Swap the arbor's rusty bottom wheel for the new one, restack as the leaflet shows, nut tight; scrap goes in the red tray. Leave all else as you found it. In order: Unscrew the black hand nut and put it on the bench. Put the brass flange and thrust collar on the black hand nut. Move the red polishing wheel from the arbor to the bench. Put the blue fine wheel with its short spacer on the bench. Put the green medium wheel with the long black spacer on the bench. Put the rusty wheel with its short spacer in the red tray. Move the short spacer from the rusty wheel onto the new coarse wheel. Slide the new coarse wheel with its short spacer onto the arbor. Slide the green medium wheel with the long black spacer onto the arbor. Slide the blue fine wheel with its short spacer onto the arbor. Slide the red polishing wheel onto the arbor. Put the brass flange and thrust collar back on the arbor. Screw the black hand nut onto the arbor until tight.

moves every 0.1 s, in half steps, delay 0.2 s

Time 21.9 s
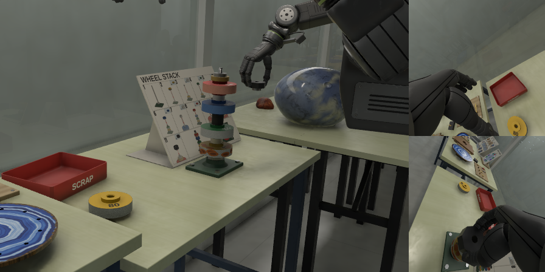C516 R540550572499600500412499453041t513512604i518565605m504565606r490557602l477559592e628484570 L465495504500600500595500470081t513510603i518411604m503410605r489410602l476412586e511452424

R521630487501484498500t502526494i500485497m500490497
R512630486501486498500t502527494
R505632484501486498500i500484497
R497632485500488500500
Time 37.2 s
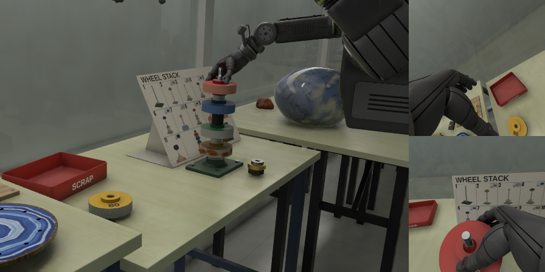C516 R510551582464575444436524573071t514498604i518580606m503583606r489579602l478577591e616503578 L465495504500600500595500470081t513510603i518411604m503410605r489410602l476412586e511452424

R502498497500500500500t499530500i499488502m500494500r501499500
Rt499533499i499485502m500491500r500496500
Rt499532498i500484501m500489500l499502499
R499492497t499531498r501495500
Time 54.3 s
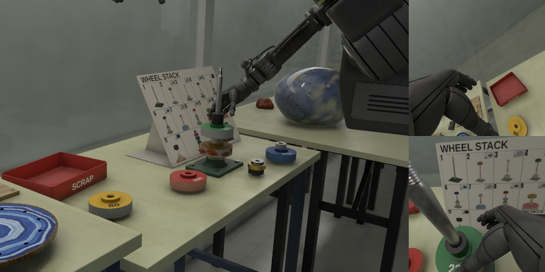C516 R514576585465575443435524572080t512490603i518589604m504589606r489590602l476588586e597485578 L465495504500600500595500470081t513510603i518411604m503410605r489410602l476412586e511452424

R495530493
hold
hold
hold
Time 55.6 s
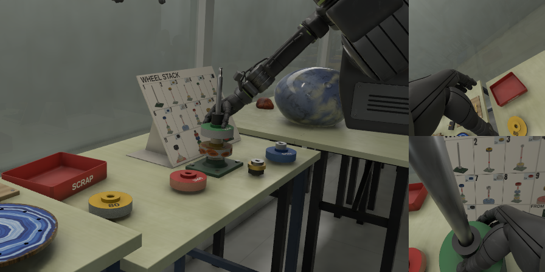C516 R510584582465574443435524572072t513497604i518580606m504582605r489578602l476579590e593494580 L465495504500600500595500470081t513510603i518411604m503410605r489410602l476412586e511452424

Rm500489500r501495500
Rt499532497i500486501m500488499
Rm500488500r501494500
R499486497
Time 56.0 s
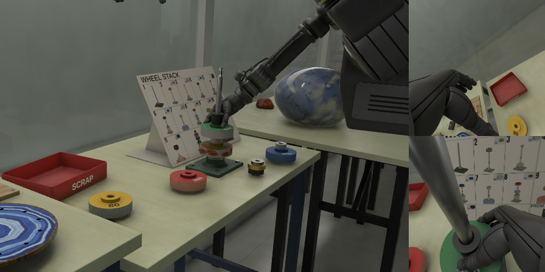C516 R510584582465574443435524572069t514500605i517581607m503583605r489580602l477579590e593494580 L465495504500600500595500470081t513510603i518411604m503410605r489410602l476412586e511452424

R499466497
R499432497502498501500
R499398497502496501500
R501372498502494501500
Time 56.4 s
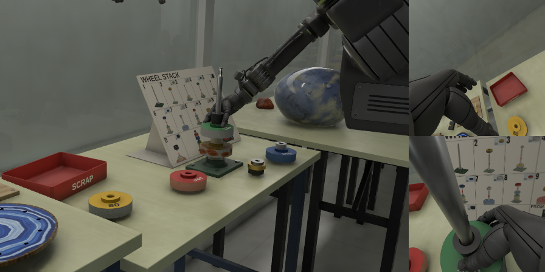C516 R510583582465574443435524572068t512500605i518580607m503583605r489580602l477579590e593493580 L465496504500600500595500470081t513510603i518411604m503410605r489410602l476412586e511452424

R503358499
R503352499501494498500
R503350499
R503352499501494498500
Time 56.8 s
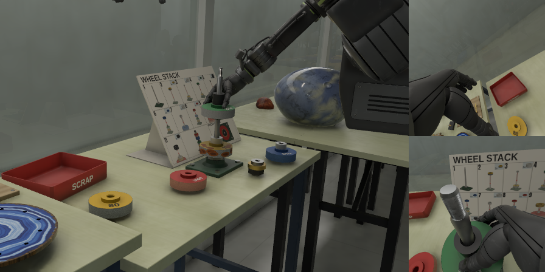C516 R510565582466574442433524570068t511500605i518580607m503583605r489580602l477579590e594477576 L465495504500600500595500470081t513510603i518411604m503410605r489410602l476412586e511452424

R503356499t503531498
R504374498500494500500
R502398497
R502430497
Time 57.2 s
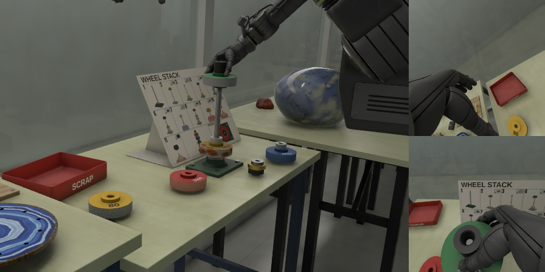C516 R510542582468575442431524569068t512501605i518580606m503583605r489580602l477579590e593458565 L465495504500600500595500470081t513510603i518411604m503410605r489410602l476412586e511452424

R501458498
hold
hold
hold
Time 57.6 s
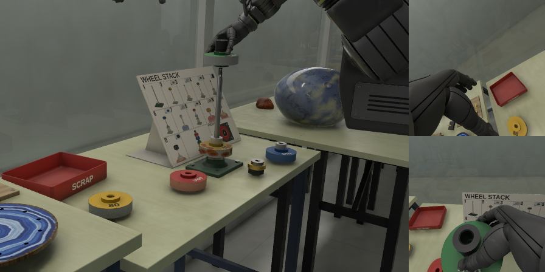C516 R510529582469575441430524567068t513501605i518580606m503583605r489580602l477579590e593451558 L465495504500600500595500470081t513510603i518411604m503410605r489410602l476412586e511452424

R504494500
R514490512500504500500
R527484529500508500500
R544480556500514500500
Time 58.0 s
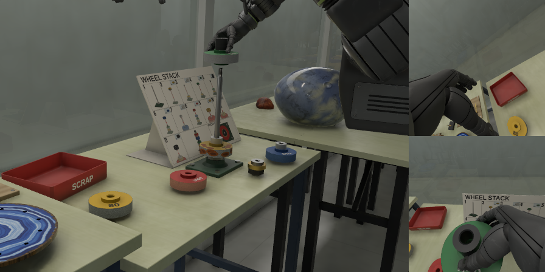C516 R510528582469574441430524567068t513501605i518580606m503583605r489580602l477579590e593450557 L465495504500600500595500470081t513510603i518411604m503410605r489410602l476412586e511452424

R558484580500518500500
R557508593499522502500t501531498i498487502r502493501
R547540594501526503500
R533576584501528503500
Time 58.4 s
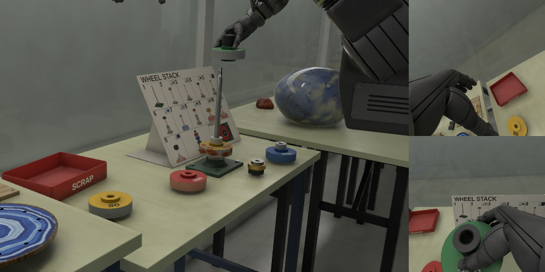C516 R517526592464574444435524573068t513501605i518580606m503583605r489580602l477579590e596450557 L465495504500600500595500470081t513510603i518411604m503410605r489410602l476412586e511452424

R522604570502532501500
R513620554500534500500
R509630540500536500500
R510634531501536503500
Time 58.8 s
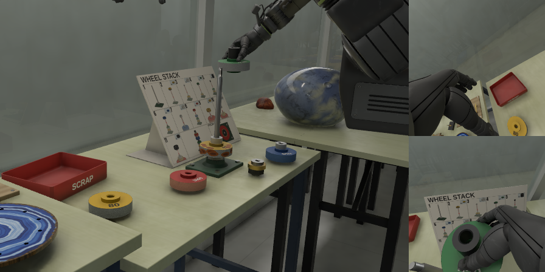C516 R522539606454574450447523582068t513501605i517580607m503583605r489580602l477579590e598458565 L465495504500600500595500470081t513510603i518411604m503410605r489410602l476412586e511452424

R511636525501538503500
R517636519501540503500
R520636514500542500500
R526636508501544503500
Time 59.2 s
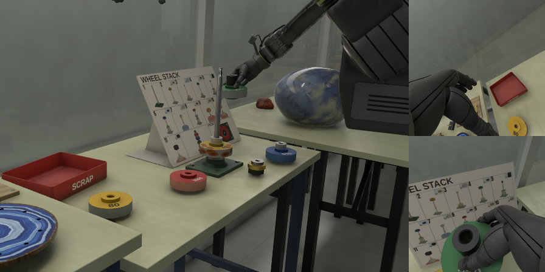C516 R522561613444573460464523591068t513501605i517580607m503583605r489580602l477579590e601474574 L465495504500600500595500470081t513510603i518411604m503410605r489410602l476412586e511452424

R535634504501544503500t500530497i499486501m501487500r502494500l500501500
R545632498501546503500
R552626493499546502500
R545614487499540502500e531622486
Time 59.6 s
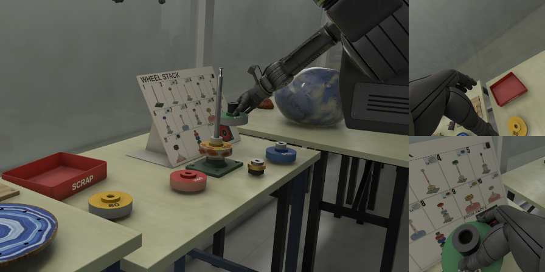C516 R526584616436572474487523596068t512501605i517580607m503583605r489580602l477579590e609496579 L465495504500600500595500470081t513510603i518411604m503410605r489410602l476412586e511452424

R536598486501532503500e528614479
R524574491e526600476
R516552496
R509528496500504500500t503530498i498487501r502493501
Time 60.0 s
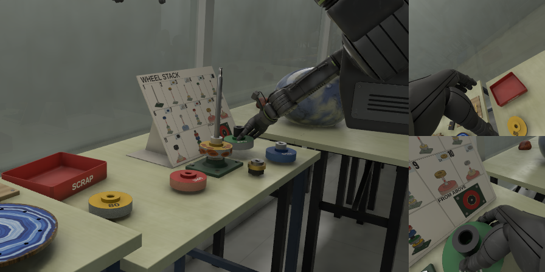C516 R533603615431571488507523597068t511501605i517580607m504583606r489581602l476580590e615517578 L465495504500600500595500470081t513510603i518411604m503410605r489410602l476412586e511452424

hold
hold
hold
hold
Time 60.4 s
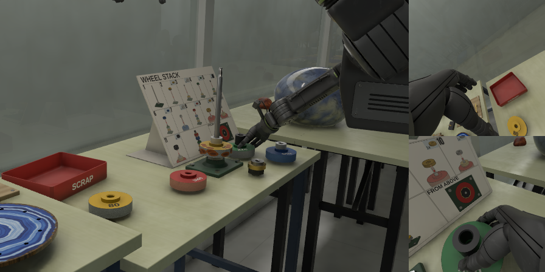C516 R534608615430571490510523597068t512501605i517580607m504583606r489580603l476580590e617526575 L465495504500600500595500470081t513510603i518411604m503410605r489410602l476412586e511452424

hold
R500498496e510524490
Re521542480
Re530560469
Re529570461
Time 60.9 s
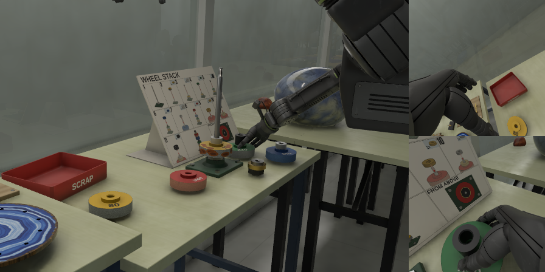C516 R534608615431571490510523597068t513501605i517580606m504583606r489580603l476580590e618526575 L465495504500600500595500470081t513510603i518411604m503410605r489410602l476412586e511452424

Re526578455
R503498499e521584448
Re515588442
Rt500523499i499490501m500491500r501496500e506588439
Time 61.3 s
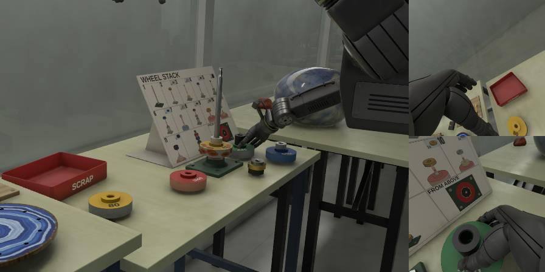C516 R534608614431571490510523597068t513501605i517580606m504583606r489580603l476580590e623536569 L465495504500600500595500470081t513510603i518411604m503410605r489410602l476412586e511452424

Rt500508500i500497500m500497500r501499500
Rt500499500i500501500m500501500r500501500
Rt500499500i500501500m500501500r500502500l500501499
R501494498t501499500i500501500m500502500r500503500l500502499
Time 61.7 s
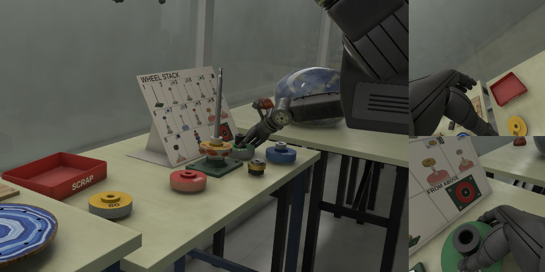C516 R534608615431571490510523597070t513500605i518580606m503583605r489581602l476580590e625549560 L465495504500600500595500470081t513510603i518411604m503410605r489410602l476412586e511452424

R504476498500496500500t501499501i500502500m500502500r500503500l500503499
R504456498500490500500t501494499i500504499m500504500r500504500l500506497
R492436498501478498500t500493499i500505499m500504500r500506500l500506497
R475426495501464498500i500504499
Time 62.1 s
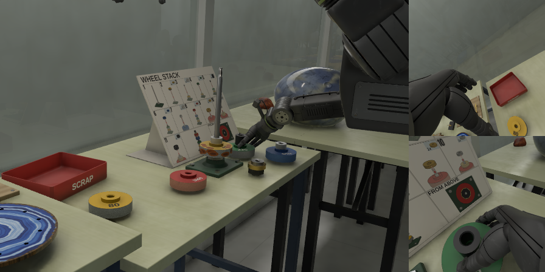C516 R534607615431571489509523597075t513497605i518583606m503586606r489584603l476583589e625550559 L465495504500600500595500470081t513510603i518411604m503410605r489410602l476412586e511452424

R458422489501454498500t500497499
R447424481501450498500i500502499r500501500
R444436461499450497500t500499500
R448450438499450497500
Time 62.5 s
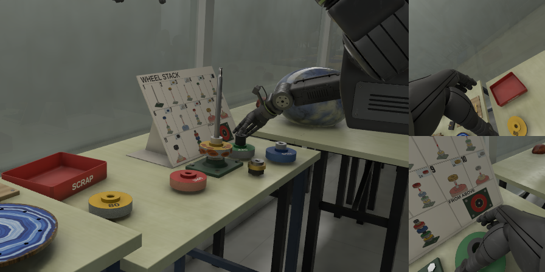C516 R530595614435572477490523597080t513491604i518587605m503589606r489589603l476587586e626537567 L465495504500600500595500470081t513510603i518411604m503410605r489410602l476412586e511452424

R457468415499450497500i500503499e471442527
R462486397501448498500e477466516
R459498391500448496500e473494510
R451506393500450496500
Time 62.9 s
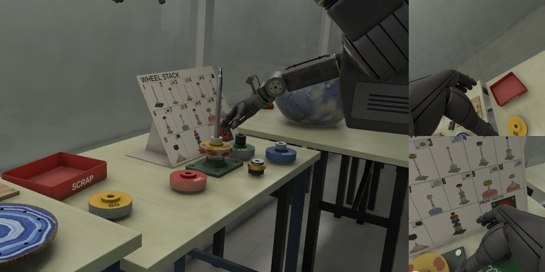C516 R522588603445573460464523590080t513490603i517586605m503589606r489590603l476588586e620523575 L465495504500600500595500470081t513510603i518411604m503410605r489410602l476412586e511452424

R448524410499456497500
R450542427501464498500
R461552447500476500500
R475550467500486500500
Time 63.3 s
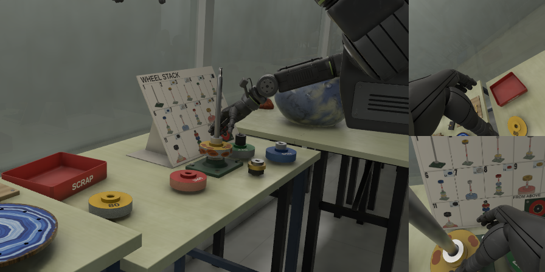C516 R515590587459574447442524578080t513490603i517588605m503589606r489590603l476588586e616525575 L465495504500600500595500470081t513510603i518411604m503410605r489410602l476412586e511452424

R489536482
R496518491
hold
hold
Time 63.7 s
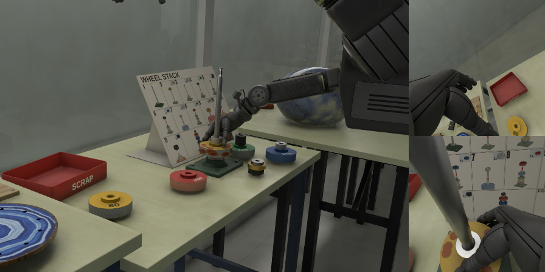C516 R510598582464574444436524573080t513490603i517588605m503589606r489590603l476588586e612537572 L465495504500600500595500470081t513510603i518411604m503410605r489410602l476412586e511452424

hold
Rt500507502i500497501m500498500r500498500l500498501
Rt500512501i500492500m500492499r500492500l500494503
Rt500515501i500489501m500489500r500489500l500492504
Rt499508500i500490499m500488500r500489499
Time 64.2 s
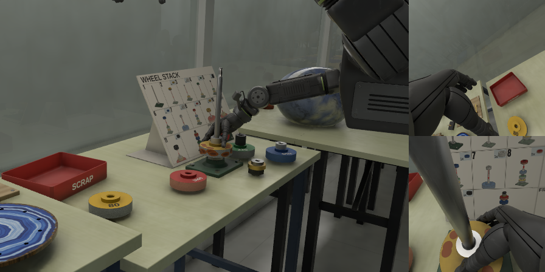C516 R510599582464574444436524573080t513493604i517586605m503588606r489588603l476586587e611538572 L465495504500600500595500470081t513510603i518411604m503410605r489410602l476412586e511452424

Rt499504501i500500501m500499500r500496500
Rt500518501i500495501m500497500
Rt501532499i500488501m500494500r501497500
Rt501535498i500485501m500491500r501497500
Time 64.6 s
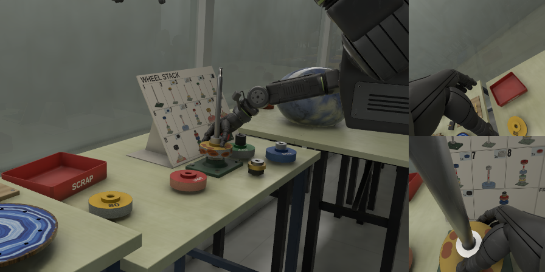C516 R510599582464574444436524573072t513497604i517580606m503582605r489579602l476579590e611538572 L465495504500600500595500470081t513510603i518411604m503410605r489410602l476412586e511452424

Rt500534497i499483500m500489500r501496500l500499500
hold
R501496498
R501482498r501495500
R501460498
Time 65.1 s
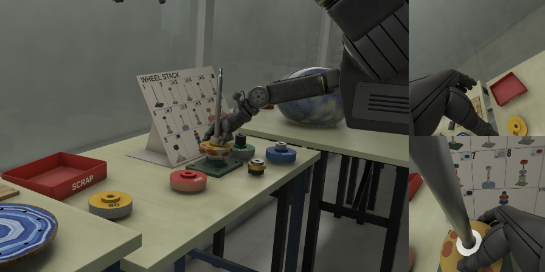C516 R510598582464574444436524573068t514500605i518579606m503582605r489580602l476578590e611538572 L465495504500600500595500470081t513510603i518411604m503410605r489410602l476412586e511452424

R501428498500498500500
R503400499500496500500
R503378499
R503370499500496500500
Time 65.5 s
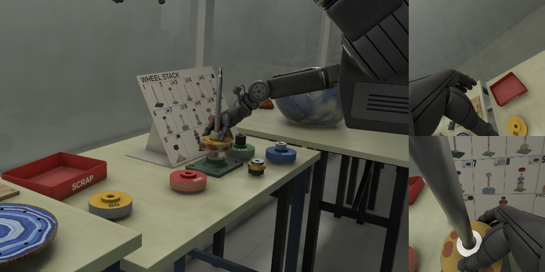C516 R510592582464574444436524573068t513500605i517579606m503583605r489580602l476578590e612535573 L465496504500600500595500470081t513510603i518411604m503410605r489410602l476412586e511452424

R503366499500494500500e503392523
R499366497500494500500e510430510
R500364496500494500500
R502362497500494500500
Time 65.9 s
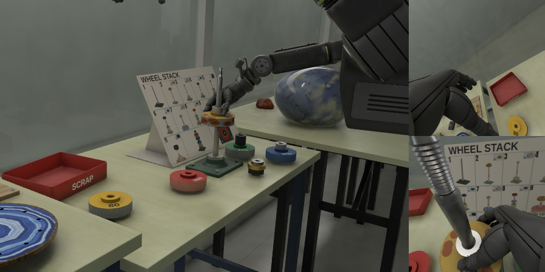C516 R510572582465574443434524571068t514500605i517579606m503583605r489580602l476578590e614519578 L465495504500600500595500470081t513510603i518411604m503410605r489410602l476412586e511452424

R504364498500494500500
R504366498500494500500
R504368498500494500500
R504376498
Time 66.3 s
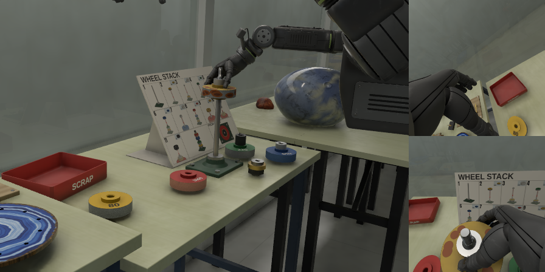C516 R510551582467575442432524570068t513500605i517579606m503583605r489581602l476578590e616517578 L465495504500600500595500470081t513510603i518411604m503410605r489410602l476412586e511452424

R504396498500496500500
R505420496500496500500
R503452495
hold
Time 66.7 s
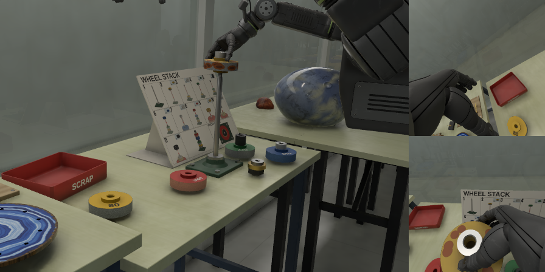C516 R510533582468575442431524568068t513501605i517579606m503583605r489581602l476578590e614512578 L465495504500600500595500470081t513510603i518411604m503410605r489410602l476412586e511452424

hold
hold
hold
B502503500
B508512500
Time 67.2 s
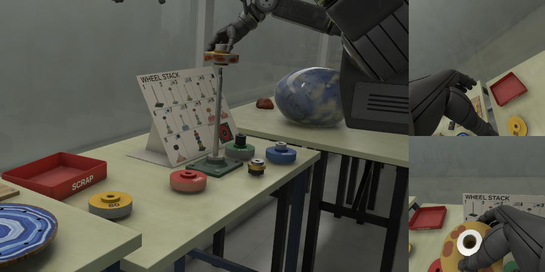C516 R510529582469575441430524567068t512501605i517579606m503583605r489581602l476578590e613510579 L465495504500600500595500470081t513510603i518411604m503410605r489410602l476412586e511452424

B516524500
R494494490 B523536500
Rt503532497r501493501 B528544501
B531549501
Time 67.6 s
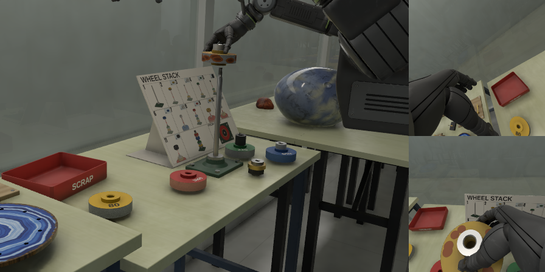C516 R507529579468574441430523567068t512501605i517579606m503583605r489581602l476578590e609509575 L462495502500600499595500469081t513510603i518411604m503410605r489410602l476412586e506452420

B532549501
B529545500
B524537500
B517527500
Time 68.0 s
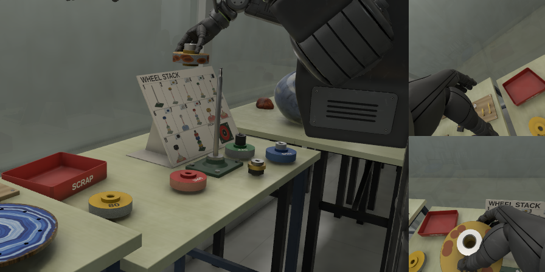C516 R486528562469575441430524567068t513501605i517579606m503583605r489581602l476578590e590509560 L441496484500600500595500470081t513510603i518411604m503410605r489410602l476412586e488452404

B510514500
hold
hold
hold
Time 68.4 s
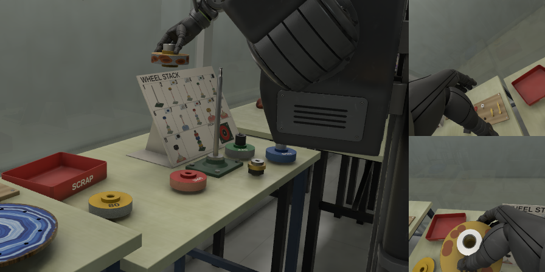C516 R475528553469575441430524567068t514501605i517579606m503583605r489581602l476578590e579510551 L430496475500600500595500470081t513510603i518411604m503410605r489410602l476412586e477452396

hold
hold
hold
Rt500532497r501494501
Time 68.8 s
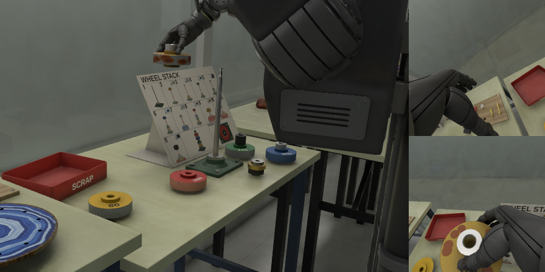C516 R477529555469574441430524567068t514501605i517579606m503583605r489581602l476578590e579510551 L431495477500600500595500470081t513510603i518411604m503410605r489410602l476412586e477452396

hold
hold
hold
hold
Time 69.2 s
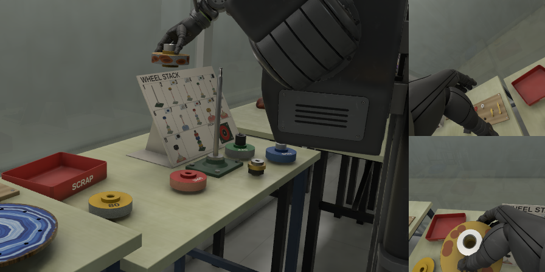C516 R476529554469575441430524567068t513501605i517579606m503583605r489581602l476578590e579510551 L431495476500600500595500470081t513510603i518411604m503410605r489410602l476412586e477452396

hold
R503498495
R508514491500504500500
R510534483500508500500
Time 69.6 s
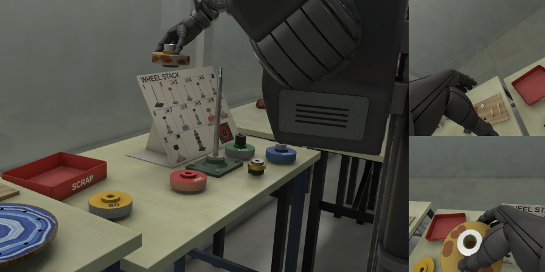C516 R476528554469575441430524567068t513501605i517579606m503583605r489581602l476578590e579510551 L431495476500600500595500470081t513510603i518411604m503410605r489410602l476412586e477452396

R513564473500512500500
R513590466500516500500
R505610464500518500500
R492616465500520500500t502532497r501495500
